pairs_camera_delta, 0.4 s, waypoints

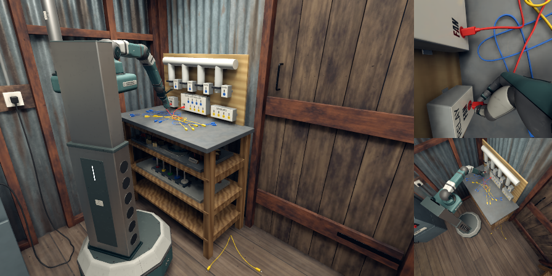R -327 -289 1929, 4 -8 100, 13 99 8, 0, tips 13 36 124, 17 57 126, 6 45 63. Base. Camera 1325, 1 -93 -35

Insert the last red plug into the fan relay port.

position x=+9 y=-9 z=+14 rotation rx=+0.2 ry=+0.0 rz=+0.0 thumb thumb_x=+6 thumb_y=+29 thumb_z=-14 index index_x=+6 index_y=-31 index_z=-16 middle middle_x=+0 middle_y=+0 middle_z=+0 | base forward=+0 left=+0 turn_left=+0.0
